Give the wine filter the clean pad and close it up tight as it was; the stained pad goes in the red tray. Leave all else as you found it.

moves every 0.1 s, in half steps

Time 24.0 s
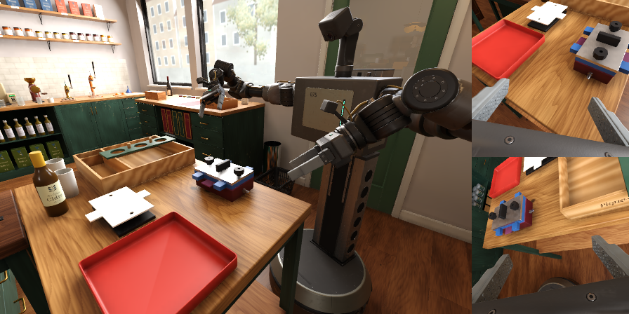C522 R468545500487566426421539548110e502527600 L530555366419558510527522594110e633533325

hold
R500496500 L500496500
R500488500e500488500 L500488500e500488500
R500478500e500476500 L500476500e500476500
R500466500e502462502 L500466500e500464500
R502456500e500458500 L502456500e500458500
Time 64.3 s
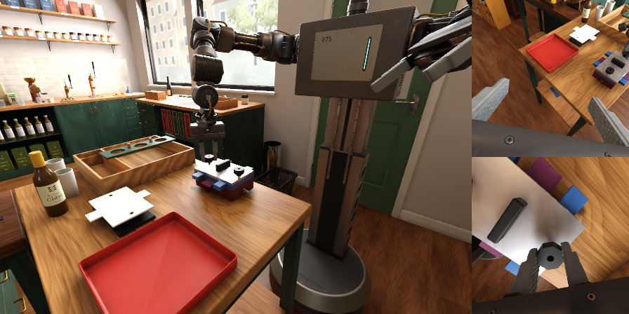C522 R474572424500600500402500479031e471469475 L567505347420558487500522598110e677483336

hold
hold
R494482504500514500500
R489468509500530500500
R479472516498560500500
R470492524500584500500
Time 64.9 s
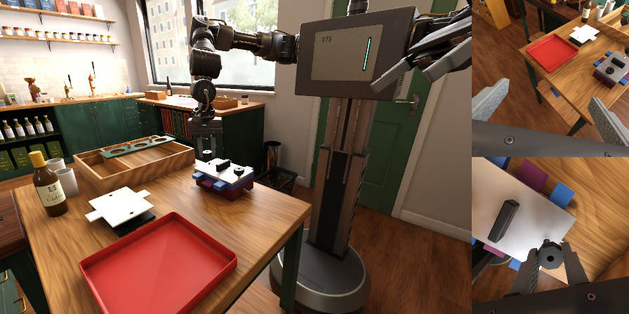C522 R472568425500600500400500498031e470468478 L567505347420558487500522598110e677483336

R462512531500600500500
R460522529500602500500
R460528529500604500500
R462530529500602500500
R462536529500602500500
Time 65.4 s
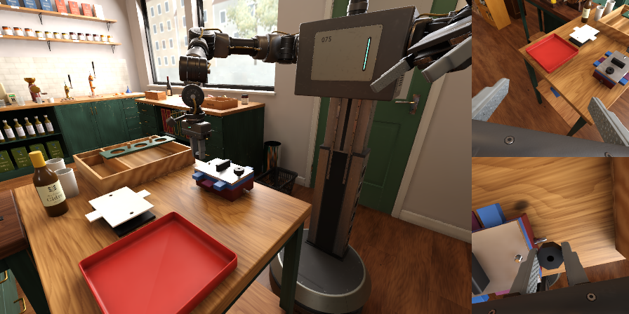C522 R463573432500600500434500575031e466476487 L567505347420558487500522598110e677483336

R462542529500604500500e492540523
R462548529500604500500e493542519
R464554527500598500500e497544518
R473558520500572502500
R483554511500544502500
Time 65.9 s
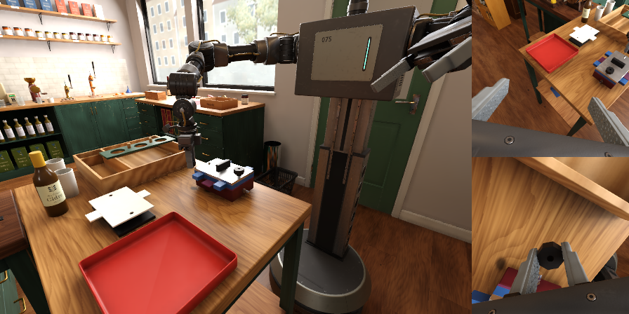C522 R454585438500600500508500600031e465487491 L567505347420558487500522598110e677483336

R494546504500520500500
R498534502
R500520500
hold
hold
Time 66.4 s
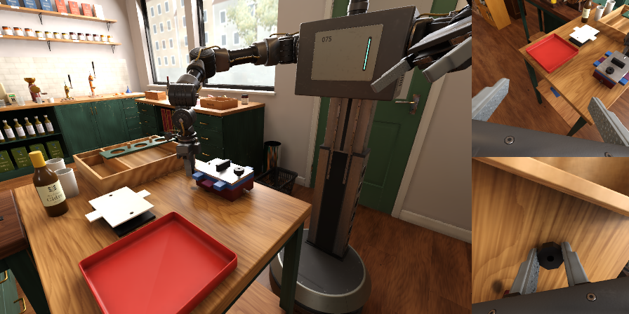C522 R453592439500600500517500599031e466492490 L567505347420558487500522598110e677483336

hold
hold
R500502500500500500515
hold
hold
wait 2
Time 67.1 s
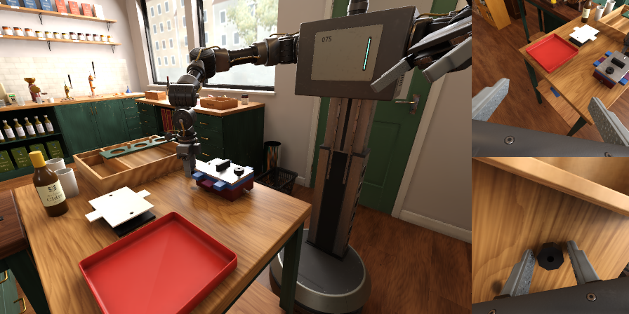C522 R453593439500600500517500599046e466492490 L567505347420558487500522598110e677483336

hold
R502486500
R502466500
R508442493500508500500
R519424487500520500500
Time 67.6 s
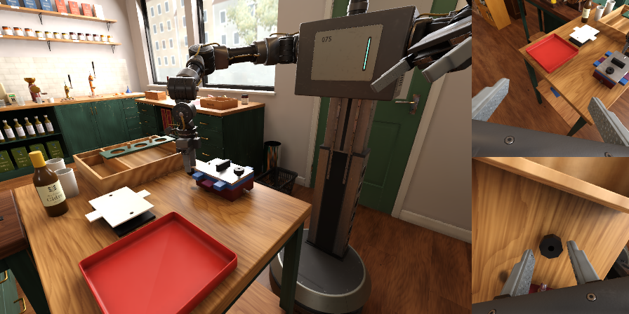C522 R454585438500600500520500598046e465489491 L567505347420558487500522598110e677483336

R536416471500538500500
R553418458500556500500e504448476
R566426445500568500500e511442457
R572438443502574500500e516442447
R574448443502576498500e522448442
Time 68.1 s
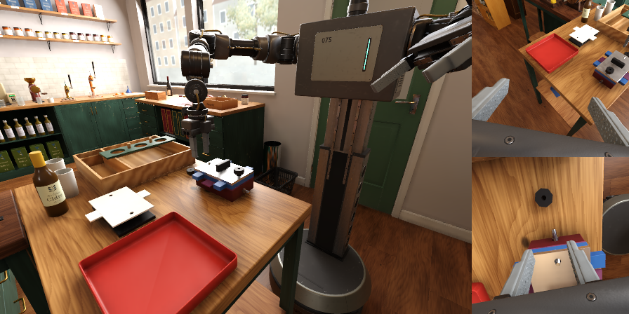C522 R468567427499600500565501576046e467477485 L567505347420558487500522598110e677484336

R572456443500576498500e528452438
R572464445500576498500e528462442
R572470443500576500500e532468440
R570476443500576500500e534476439
R570484443500576500500e536486439
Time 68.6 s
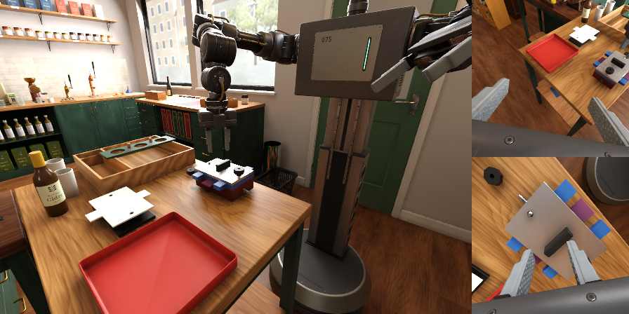C522 R485560413499600500597501522046e474468470 L567505347420558487500522598110e677483336

R572494443500576498500e540492437
R572506443500576498500e542502437
R561522452500564500500
R542538467500544500500
R523538482500526500500
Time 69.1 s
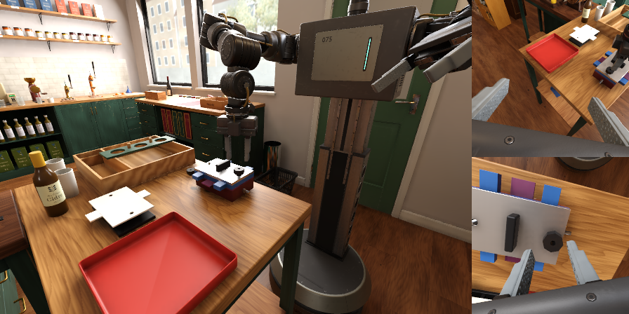C522 R500564402500600501596501471046e483470456 L567505347420558487500522598110e677483336

R508524493
hold
hold
hold
R500518500
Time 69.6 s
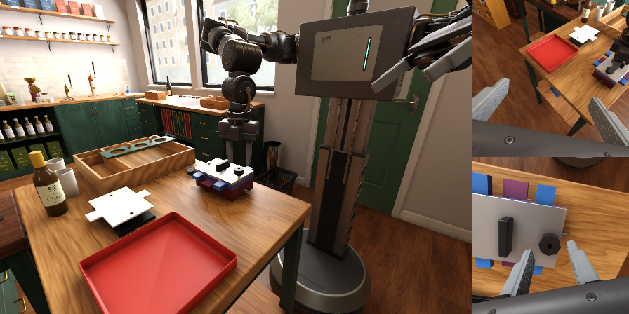C522 R500566402500600500595500469046e484473455 L567505347420558487500522598110e677483336

R498536500
R498546502
R498540502
R500524500498500500500
R500510500
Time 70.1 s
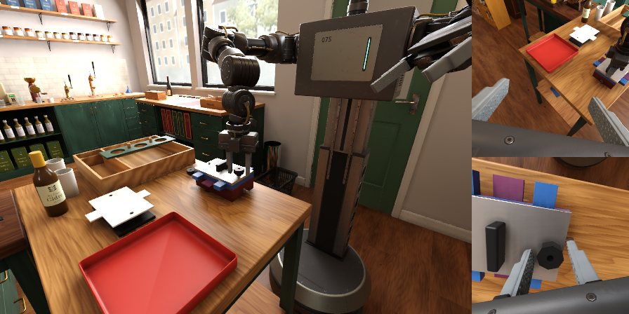C522 R500574402500600500595500469046e484479454 L567505347420558487500522598110e677483336

hold
R500500502
hold
R500500502500500500460
R500500500500500500460
R500500500500494500460
R500500500500484500500
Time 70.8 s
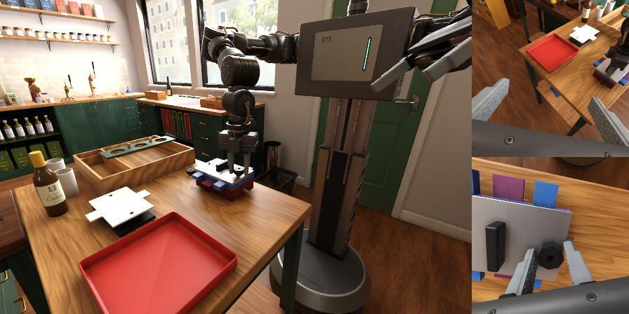C522 R500575402500600500595500470031e484479454 L567505347420558487500522598110e677483336

R500498500500456500469
R500498500500416500500e504476496
R500498500500404500500
R500498500500422500500
R500498500500446500500
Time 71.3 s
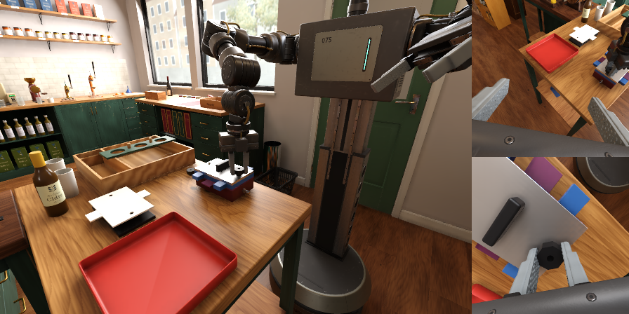C522 R500575402500600500597500526030e485475453 L567505347420558487500522598110e677484336

R500498500500456500500
R500498500500460500500
R500498500500460500500e508482493
R500498500500442500500
R500498500500412500500
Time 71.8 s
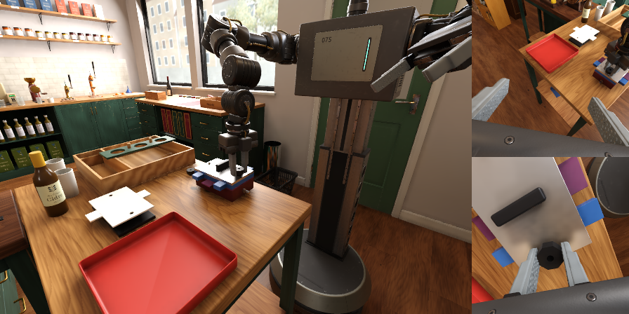C522 R500575402500600500583500555030e486472452 L567505347420558487500522598110e677483336

R500498500500386500500e506486496
R500498500500376502500
R500498500500374502500e502496498
R500498500500374502500
R500498500500374502500e500500500
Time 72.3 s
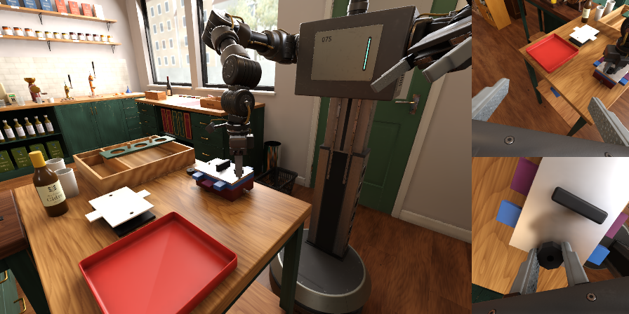C522 R500574402501600500492500600030e487469451 L567505347420558487500522598110e677483336

R500498500500372502500e498502502
R500498500500374500500
R500498500498374500500e500498500
R500498500498374500500e498502502
R500498500498374500500e498500502
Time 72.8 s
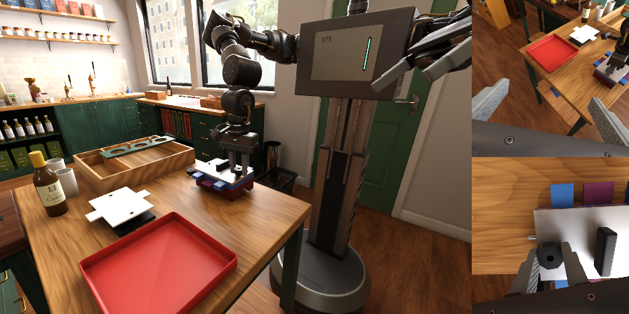C522 R500574402500600500409500541030e487470451 L567505347420558487500522598110e677483336

R500498500498374500500e498500502
R500498500498374500500e498496502
R500498500498374500500e498498502
R500498500498374500500e496500504
R500498500498374500500e498500502
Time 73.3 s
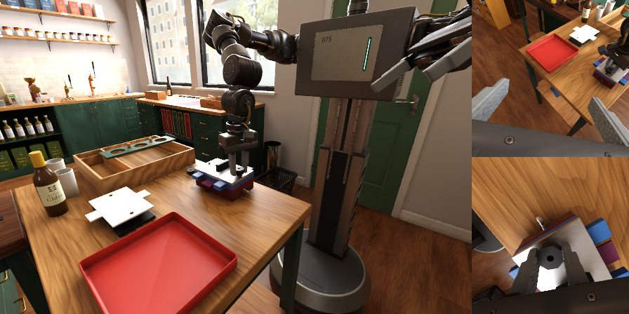C522 R500574402500600500419500441030e488469451 L567505347420558487500522598110e677483336

R500498500498374500500e498500502
R500498500498374500500
R500498500498374500500
R500498500498400500500
R500498500498446500500
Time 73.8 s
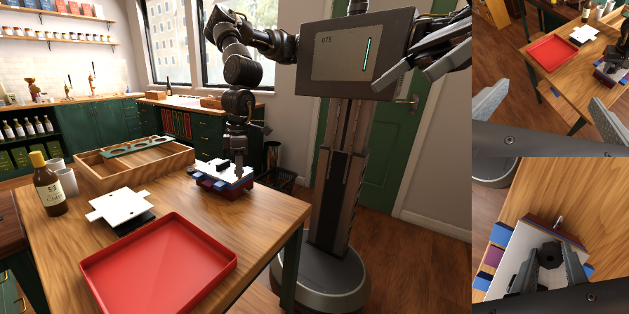C522 R500574402500600500507500400030e489466450 L567505347420558487500522598110e677483336

R500498500498482500500
hold
hold
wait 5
R500496500498500500510
R500496500498502500500
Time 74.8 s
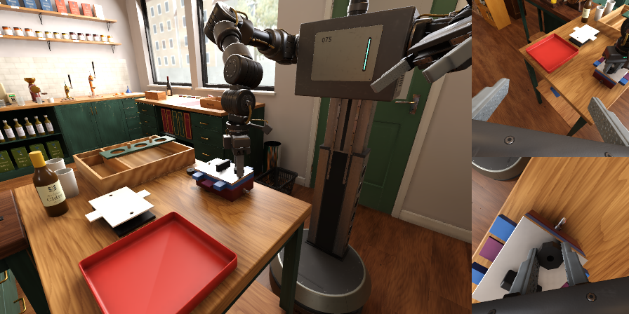C522 R500574402500600500515500401032e490466450 L567505347420558487500522598110e677483336

R500496500498512500500
R500498502500528500500
R500502502500562498500
R500502500500596498500
R500502500500618500500
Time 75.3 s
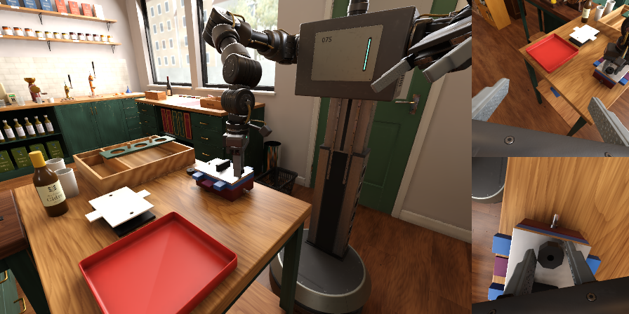C522 R500574402501600500468500405041e488468451 L567505347420558487500522598110e677483336

R500500500500624500500
R500500502500622500500
R500500502500622500500
R500500500500622500500
R502500500500624500500
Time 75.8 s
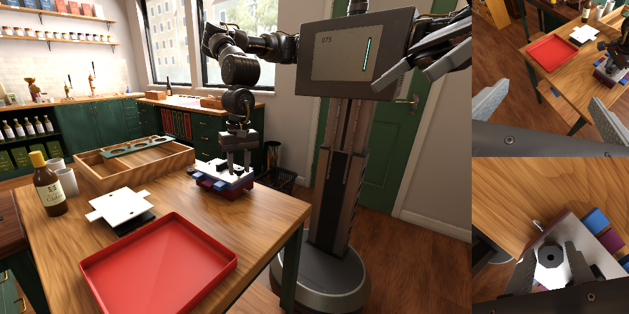C522 R500574402500600500402500480041e484476454 L567505347420558487500522598110e677483336

R500500500500624500500
R500500502500622500500
R500500500500622500500e498508500
R500500500500624500500
R500498500500622500500e500494496
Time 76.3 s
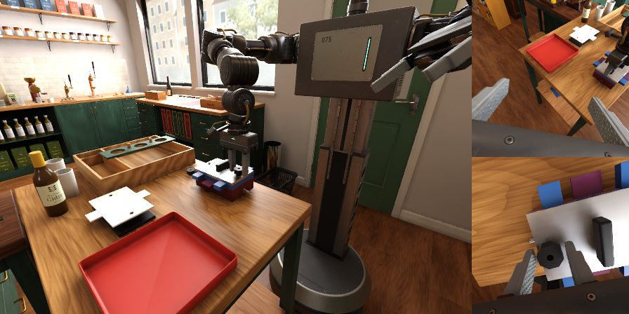C522 R500574402500600499433500574041e483481455 L567505347420558487500522598110e677483336

R500500500500622498500e498500500
R500500500500624500500e502492496
R500502500500624500500
R500498500500624500500e500500498
R500500502500624498500e498500500
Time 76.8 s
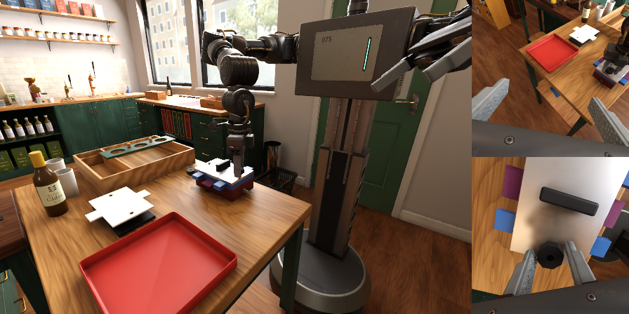C522 R500574402500600499530501595041e483481455 L567505347420558487500522598110e677483336

R500498500500624498500e500490498
R502500502500622500500e500500498
R500500500500624500500e500500498
R500498500500622500500e500500498
R500500500500622498500e502498498 Le500498498
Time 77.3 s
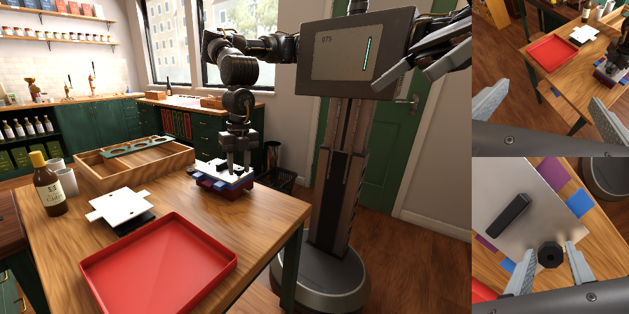C522 R500574402500600500597500523041e483480455 L567505347420558487500522598110e677483336

R500500500500624498500e498502498
R500500502500624500500e500498498
R500498500500616500500
R500502502500578500500
R500500500
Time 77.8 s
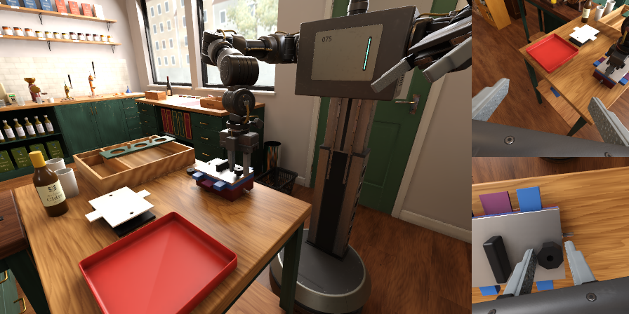C522 R500574402500600500581500441041e483482455 L567505347420558487500522598110e677483336

hold
R500500500500500500500
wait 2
R500500500500500500460
R500500500500496500500
R500500500500488500500
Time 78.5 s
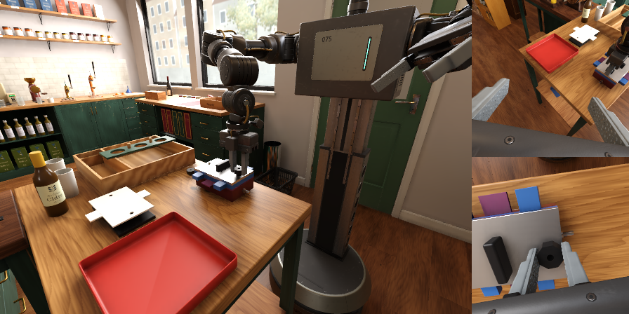C522 R500574402500600500581500442031e483482455 L567505347420558487500522598110e677483336

R500500500500472500500
R500500500500438500500
R500500500500404500500e504472494
R500500500500382500500
R500500500500376500500
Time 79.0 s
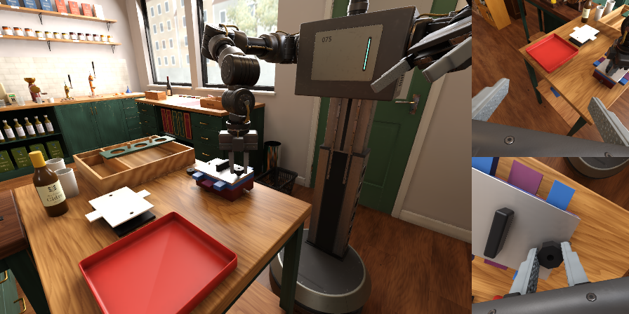C522 R500574402500600500600500506030e484478454 L567505347420558487500522598110e677483336

R500500500500376500500
R500500500500378500500e509470491
R500500500500376500500
R500500500500376500500
R500500500500378500500
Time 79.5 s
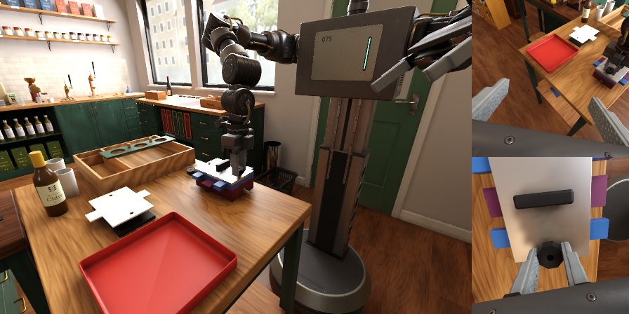C522 R500574402500600500546500589030e486471452 L567505347420558487500522598110e677483336

R500500500500376500500e506486496
R500500500500376500500e500498500
R500500500500376500500
R500500500498376500500e500500500
R500500500498376500500e498502502
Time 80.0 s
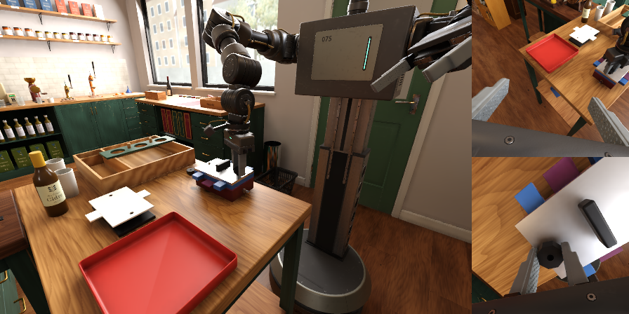C522 R500574402501600500447500585030e487469451 L567505347420558487500522598110e677483336

R500500500498376500500e498502502
R500500500498376500500e498500502
R500500500498378500500e500500500
R500500500498378500500e498500502
R500500500498378500500e498500502
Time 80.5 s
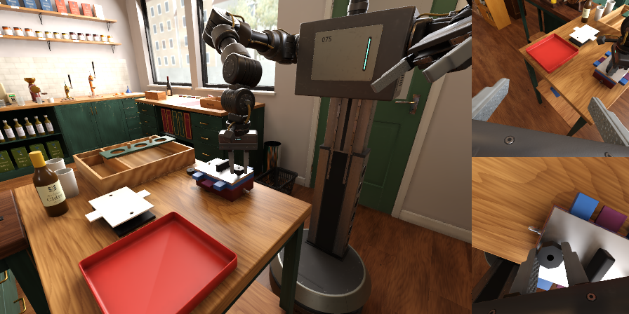C522 R500574402500600500400500507030e487469451 L567505347420558487500522598110e677483336

R500500500498378500500e498500502
R500500500498376500500e496500504
R500500500498376500500e498500502
R500500500498376500500e498498502
R500500500498378500500e496500504
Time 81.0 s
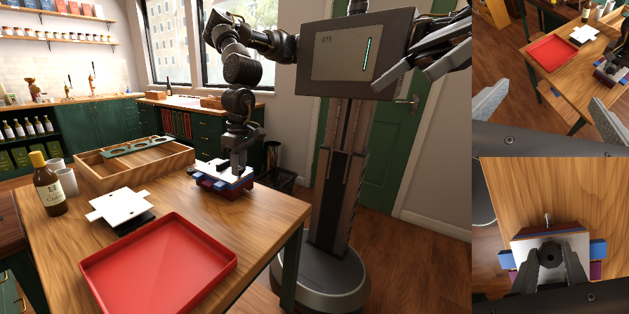C522 R500574402500600500451500413030e488469451 L567505347420558487500522598110e677483336

R500500500498376500500e498500502
R500500500498384500500
R500500500498422500500
hold
R500500500498492498500
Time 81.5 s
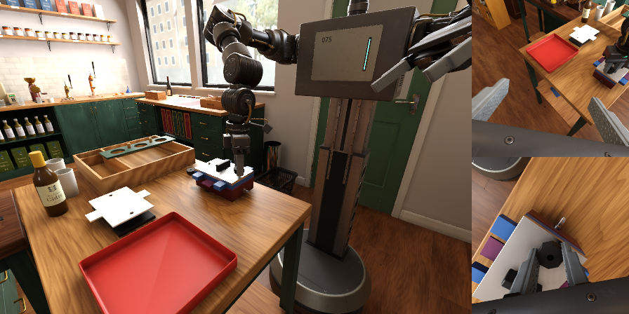C522 R500574402500600500515500401030e488467450 L567505347420558487500522598110e677483336

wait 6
R500502500
hold
hold
R500502500498500500510
R500502500498504500500
R500502500498512498500
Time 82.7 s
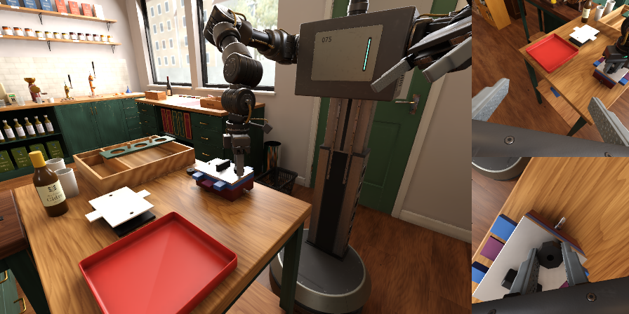C522 R500574402500600500514500401037e488467450 L567505347420558487500522598110e677483336

R500502500498526498500
R500500500500562500500
R500498500500596500500
R500500500500618500500
R500500502500624500500
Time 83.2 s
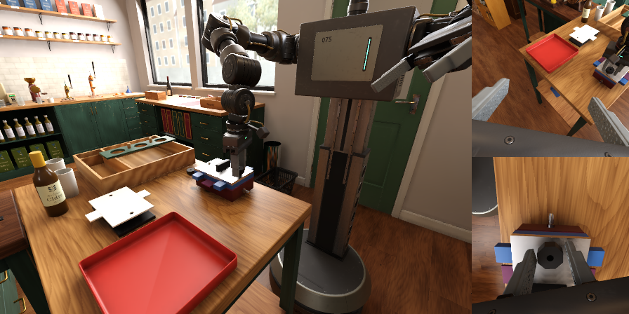C522 R500574402500600500449500414040e486472452 L567505347420558487500522598110e677483336

R500500502500624500500
R500500500500622500500
R500500500500622500500
R500500500500622500500
R500500502500624500500
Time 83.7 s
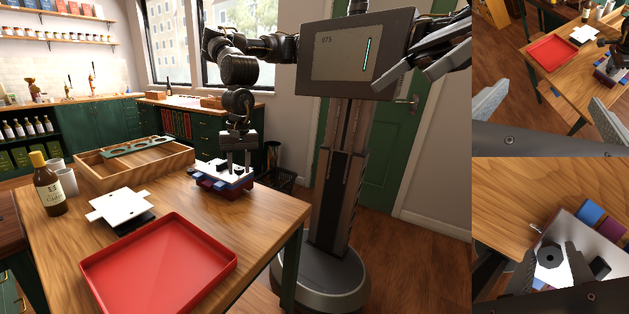C522 R500574402500600500401500490040e483479455 L567505347420558487500522598110e677483336

R500500500500624500500e498508500
R500500500500624500500
R500498500500622500500e502494498 Le498500500
R502500502500622498500e498500500
R500500500500622500500e502492498 Le496504500
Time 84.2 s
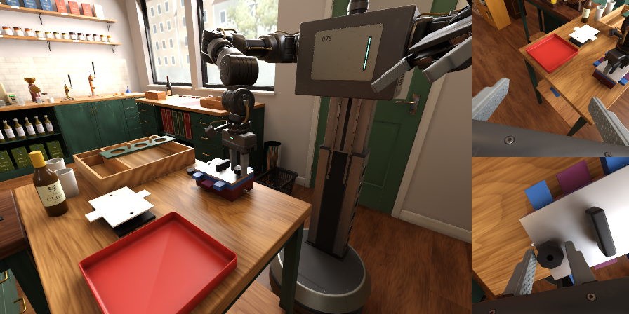C522 R500574402500600499449501586040e483480455 L567505347420558487500522598110e677483336

R500500500500624500500e500502498
R500502500500624500500e500498496
R500496498500624498500e498500500
R500500502500624498500e502498498
R500500502500624500500e500502500 Le498502500
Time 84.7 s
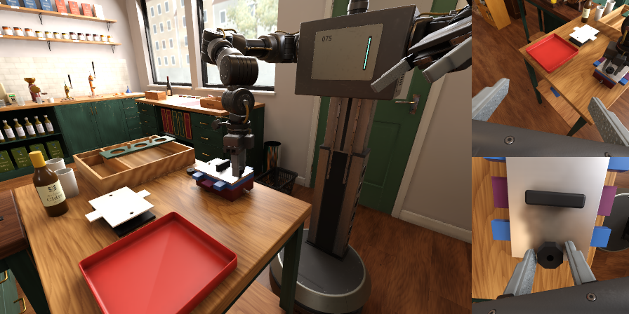C522 R500574402500600499549500587040e483481455 L567505347420559487500521598110e677483336

R500500500500622500500e500500498
R502504502502622500500e500506500
R500496498500624498500e498494500 Le500498500
R500500500500624498500e498502500
R500496500500624500500e500498498
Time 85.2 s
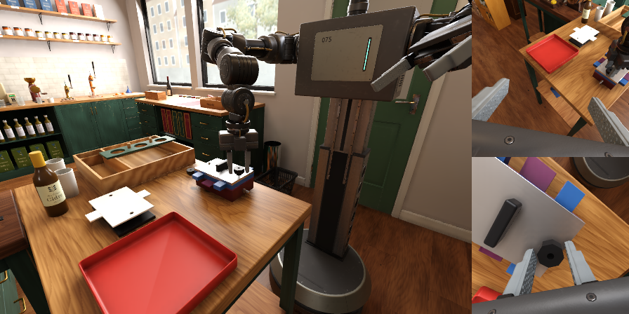C522 R500574401500600499600500502040e483480455 L567505347420558487500522598110e677483336

R500504504502624500500
R500500500500616500500e498516500
R500500500500576500500
R500500500500534500500
hold
